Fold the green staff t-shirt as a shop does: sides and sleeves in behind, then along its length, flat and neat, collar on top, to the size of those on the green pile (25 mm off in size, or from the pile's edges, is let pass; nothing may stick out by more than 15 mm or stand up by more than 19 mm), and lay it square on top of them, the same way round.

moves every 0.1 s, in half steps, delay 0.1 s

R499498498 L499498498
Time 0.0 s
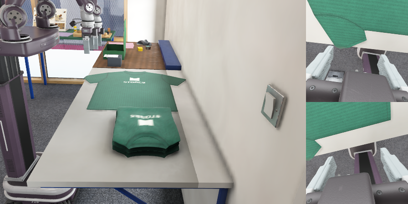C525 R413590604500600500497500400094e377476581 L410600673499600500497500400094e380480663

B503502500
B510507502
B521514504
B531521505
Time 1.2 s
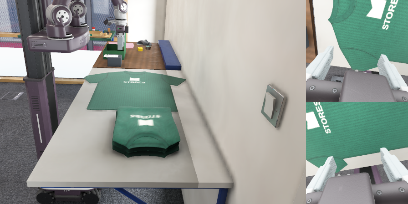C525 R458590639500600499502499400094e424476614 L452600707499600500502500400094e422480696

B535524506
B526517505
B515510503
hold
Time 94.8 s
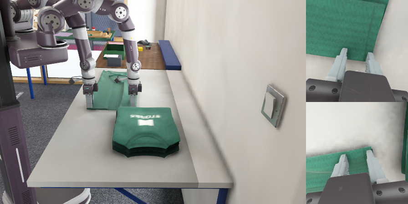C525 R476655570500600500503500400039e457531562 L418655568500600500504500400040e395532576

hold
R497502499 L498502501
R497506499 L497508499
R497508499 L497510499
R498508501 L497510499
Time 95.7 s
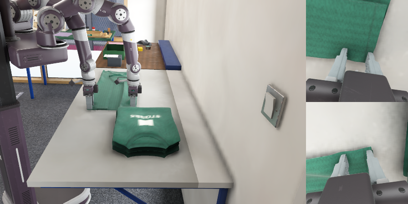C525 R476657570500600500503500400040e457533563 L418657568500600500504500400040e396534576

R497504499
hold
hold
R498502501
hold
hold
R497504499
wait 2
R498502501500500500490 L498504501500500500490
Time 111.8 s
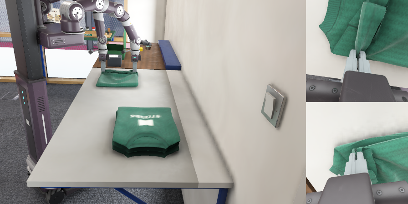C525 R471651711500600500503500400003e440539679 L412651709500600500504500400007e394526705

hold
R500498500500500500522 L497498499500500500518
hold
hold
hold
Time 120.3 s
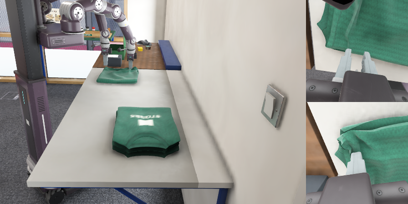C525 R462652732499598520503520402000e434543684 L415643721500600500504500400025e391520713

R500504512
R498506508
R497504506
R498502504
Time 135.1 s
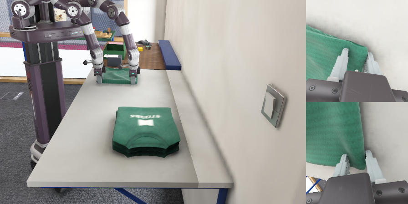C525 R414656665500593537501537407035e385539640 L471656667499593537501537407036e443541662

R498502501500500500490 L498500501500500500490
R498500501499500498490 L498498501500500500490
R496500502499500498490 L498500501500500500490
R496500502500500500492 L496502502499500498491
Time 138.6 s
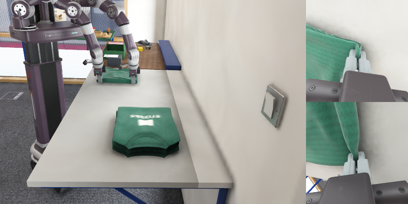C525 R414656665501593537501537407008e385538639 L471655667499593537502537407008e442540662

R496452502e501456502 L497452499e500454500
R496452500e500454500 L496450500e500454500
R497458499e502462499 L496458500e502462499
R497474499e504476500 L497472499e502476499
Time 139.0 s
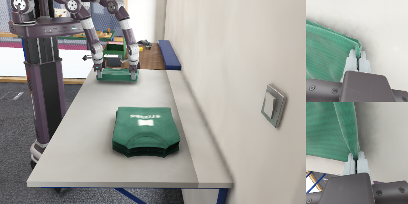C525 R414646665500593537501537407007e385528640 L471646667500593537502537407008e442530662

Re504490498
hold
hold
L498496501500500500500
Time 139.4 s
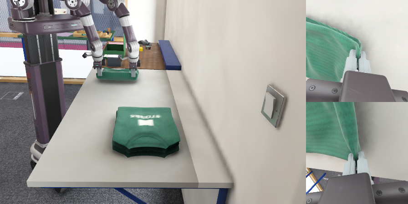C525 R414644665500593537501537407007e385527640 L471644667499593537502537407008e443529662

hold
R496494500 L498494501
R497486499498498501500 L497486499
R497478497 L497478499497500499500
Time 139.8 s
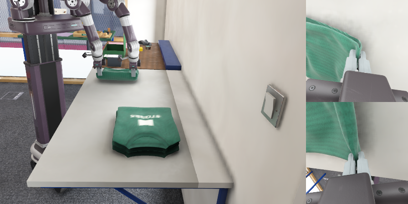C525 R414643665500593536501536407007e385526640 L471643667499593537502537407008e443528662

R496470495496498502500 L497472497496498500500
R496464495496498500500 L498464496496498500500
R494458496494498501500 L498458496496498500500
R495450493494498501500 L498452496494498501500
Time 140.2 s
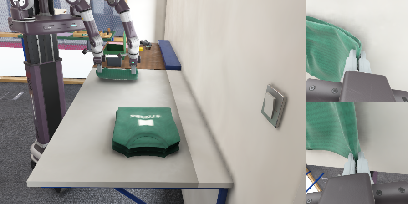C525 R414636664500594533502533406007e385518640 L471636666499594534503534406008e442520663

R495444493491498500500 L499446494491498500500
R496442491489500500500 L499442494489500500500
R494442492489500500500 L499440494489500500500
R496442491487500501500 L499440492489498500500
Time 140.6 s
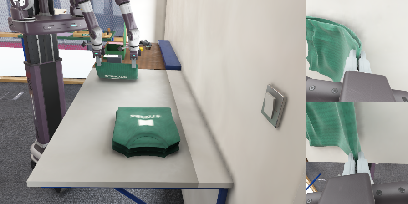C525 R414624663500596527503527404007e383506641 L471624665499596527503527404008e441508666

R496442491486498502500 L498442490487498499500
R496444491486498502500 L498442490487500499500
R496444491485500500500 L498442490485500500500
R495444489483500501500 L498442490485500500500
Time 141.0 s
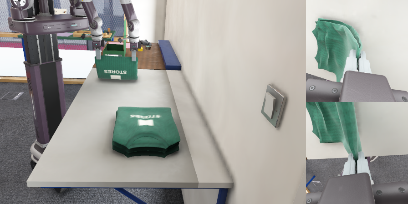C525 R414613661500599517503517402007e381494644 L471613663500599517504517402008e439497670

R495444489483500501500 L498442490485500500500
R494446487483500501500 L499444487483500501500
R496448486482500499500 L500444485483500501500
R498448486482500499500 L500444485482500499500
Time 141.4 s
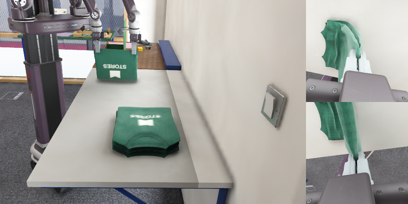C525 R414601658501600506503506400007e377485645 L471601661500600506504506400008e435487674

R497448484483500501500 L499446483482500499500
R496448482483500501500 L498446481485500500500
R497448477483500501500 L500446476485500500500
R497448473483502501500 L499446472482500499500
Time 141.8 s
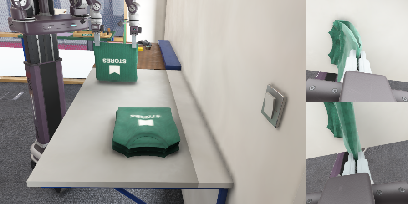C525 R414591655501600494503494400007e372478646 L471591657500600494504494400008e431479678

R496448471483500501500 L500446470482500499500
R495450469482500499500 L501448467482500499500
R496452465482500499500 L499450463483500501500
R497454462483500501500 L498452461482500499500
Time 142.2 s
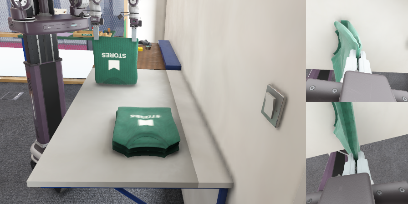C525 R414580648502598482503482402007e367472645 L472580650501598482504482402007e427474680

R497456462483500501500 L499454459482500499500
R496460460483500501500 L499458459484500498500
R498464460483500501500 L499462459485502500500
R497466458483502501500 L500464456485502500500
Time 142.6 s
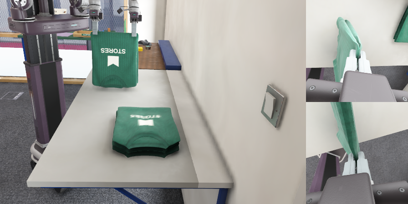C525 R414572640501596471503471404007e364469643 L472572642501596472504472404007e424471680

R498468455485502500500 L501466452484500498500
R497470453485500500500 L498468451484500498500
R496472451485500500500 L498470451485500500500
R496474451487500499500 L500472450485500500500
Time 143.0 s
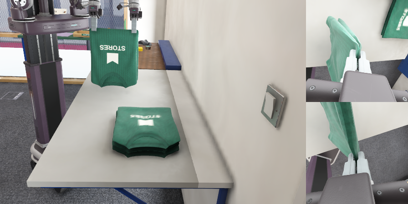C525 R415566630501592461503461408007e362467640 L472566632501593462504462408007e422470679

R497478453487500499500 L500474450487500499500
R497478453487500501500 L501476452488500499500
R497480453489500500500 L499478452488500499500
R497482458489500500500 L498480455488500499500
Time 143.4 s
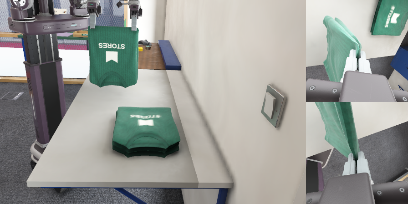C525 R415561620502589454503454411007e361465638 L473562622502589455504455411007e422470677

R495486459489500500500 L499482457488500499500
R496488460491500500500 L499486459489500500500
R497488462491500500500 L498488461491500500500
R497490464 L499488463493500499500
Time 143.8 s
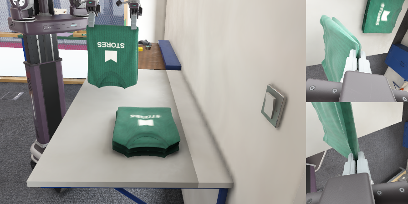C525 R415559612502586449503449414007e361465635 L473559614501586449504449414007e423472674

R496492467494500501500 L499488468493500499500
R496492471494500501500 L498490470493500499500
R496492476493500499500 L498492475493500499500
R497494477 L499492477
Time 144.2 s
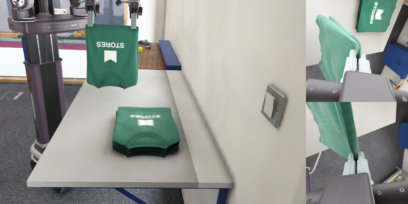C525 R415557605502584445503445416007e360465633 L473558607502584446503446416007e423473672

R496496480496500500500 L497492479496500500500
R496496486 L497494484
R497498493
hold
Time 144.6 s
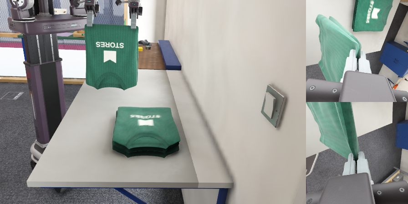C525 R415557602502583444503444417007e360465632 L473557604501583444503444417007e423474671

hold
hold
hold
hold
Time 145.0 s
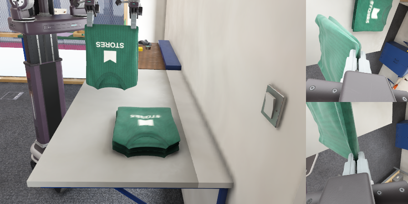C525 R415557602502583444503444417007e360465632 L473557604502583444503444417007e423474671

hold
hold
hold
hold
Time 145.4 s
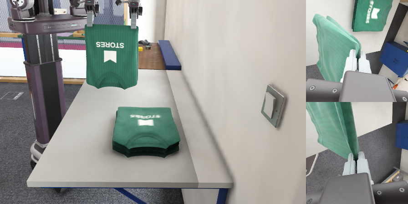C525 R415557602502583444503444417007e360465632 L473557604502583444503444417007e423474671

hold
hold
hold
hold
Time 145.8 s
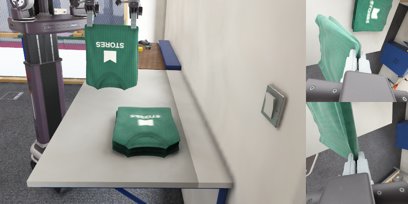C525 R415557602502583444503444417007e360465632 L473557604502583444503444417007e423474671

B502499500
B507497500
L499498498 B515493500
B524488500
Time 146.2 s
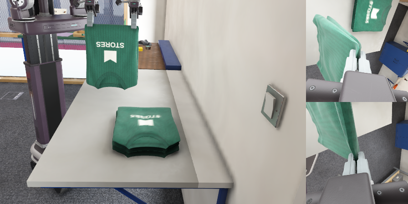C525 R416557600502583444503444417007e362465629 L474557602502583444503444417007e425474668

R499500492 B532483500
B540480500
B546477500
B552474500
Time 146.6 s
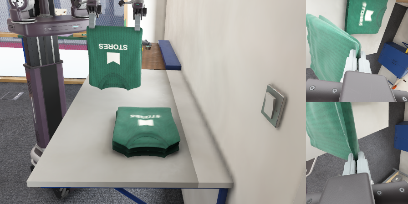C525 R423557583502583444503444417007e369465613 L481557585502583444503444417007e432474651

B557471500
B561469500
B563468500
B564468500
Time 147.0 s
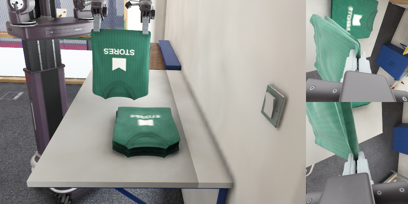C525 R435557557502583444503444417007e380465587 L493557559502583444503444417007e443474625

B564468499
B563469499
B560470500
B556472500
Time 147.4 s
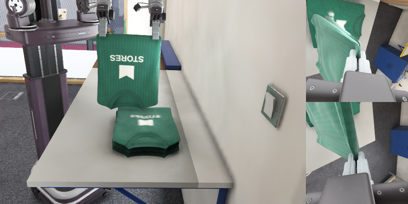C525 R446557530502583444503444417007e391464560 L504557531501583444503444417007e454474598

B552474500
B546477500
B539480500
B531484500
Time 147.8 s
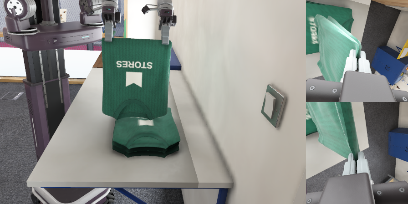C525 R455557509502583444503444417007e400464540 L513557511501583444503444417007e463474578

B523488500
B515493500
hold
hold
